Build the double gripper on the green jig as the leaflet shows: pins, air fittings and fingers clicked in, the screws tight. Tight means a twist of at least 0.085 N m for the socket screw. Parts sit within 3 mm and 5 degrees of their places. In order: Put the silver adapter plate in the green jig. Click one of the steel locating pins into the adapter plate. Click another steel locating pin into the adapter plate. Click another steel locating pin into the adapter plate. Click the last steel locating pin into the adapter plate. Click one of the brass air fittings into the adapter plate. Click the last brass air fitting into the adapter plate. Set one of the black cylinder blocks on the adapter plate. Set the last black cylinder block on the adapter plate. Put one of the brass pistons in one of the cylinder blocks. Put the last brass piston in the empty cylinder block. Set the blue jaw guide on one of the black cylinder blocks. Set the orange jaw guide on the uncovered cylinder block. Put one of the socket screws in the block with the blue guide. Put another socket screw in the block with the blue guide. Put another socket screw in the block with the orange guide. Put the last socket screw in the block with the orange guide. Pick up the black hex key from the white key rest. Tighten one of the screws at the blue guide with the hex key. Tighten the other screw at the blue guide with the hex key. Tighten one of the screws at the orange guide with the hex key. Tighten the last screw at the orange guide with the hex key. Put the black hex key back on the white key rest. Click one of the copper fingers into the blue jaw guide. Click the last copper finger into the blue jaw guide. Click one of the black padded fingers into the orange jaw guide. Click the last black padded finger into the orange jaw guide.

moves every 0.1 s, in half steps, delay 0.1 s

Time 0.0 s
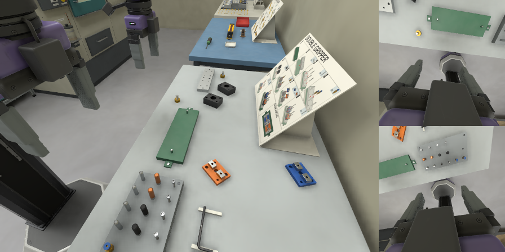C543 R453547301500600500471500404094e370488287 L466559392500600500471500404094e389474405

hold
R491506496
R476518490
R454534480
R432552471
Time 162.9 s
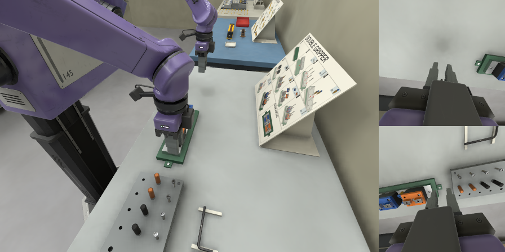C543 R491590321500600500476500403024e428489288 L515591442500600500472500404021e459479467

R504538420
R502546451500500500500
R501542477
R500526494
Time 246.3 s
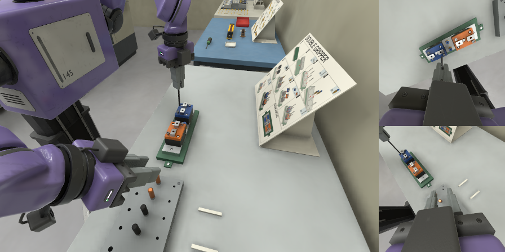C543 R480574300549571551572501431027e372543254 L491575377501600500430501429005e457473439

L493504495500358500500
L497504497498358499500e445492444
L500506500498360499500e467496463
L500508500498364499500e488500482
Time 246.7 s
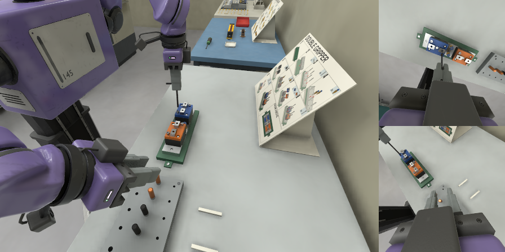C543 R480574300549571551572501431027e372543254 L490576376501600501506501400005e445470427

L501510503500382500500e499502491
L501510503500408500500e509504499
L499506502500444500500e509502504
hold
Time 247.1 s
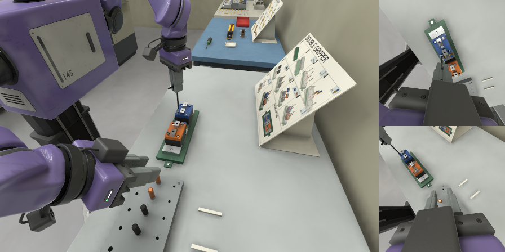C543 R480574300549571551572501431027e372543254 L490577376501600501566500425005e444471425

hold
L500500500500498500500
hold
hold
L500500500
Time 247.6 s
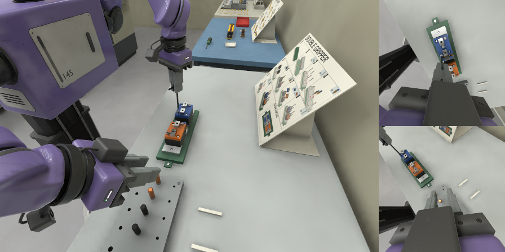C543 R480574300549571551572501431027e372543254 L490577376501600501571500430005e445471425

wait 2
L497508501
L497514501499500502500
L497518501
L498516499
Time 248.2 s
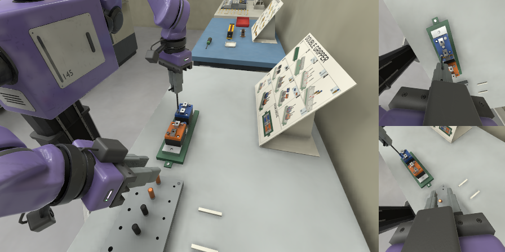C543 R480574300549571551572501431027e372543254 L489578376501600501571500430005e445471425

L500512500
L500510500
hold
hold
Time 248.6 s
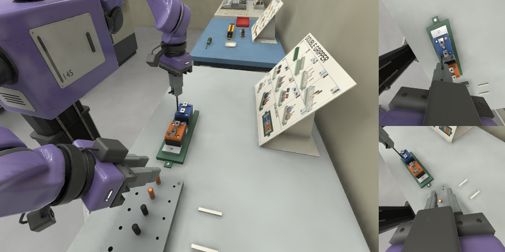C543 R480574300549571551572501431027e372543254 L489581376500600501571501430005e447472424

hold
L499502502500524500500
L499502502500554500500
L499502502500594500500
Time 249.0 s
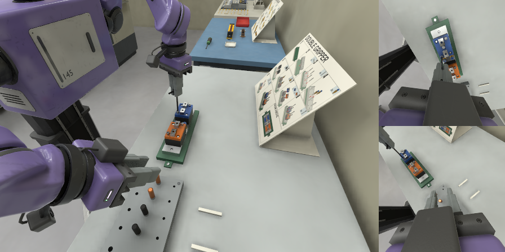C543 R480574300549571551572501431027e372543254 L489581376500600501567500425005e448472425

L499502502500622500500
L499502502499640502500e565520563
L499504502499648502500
L500504500499650502500
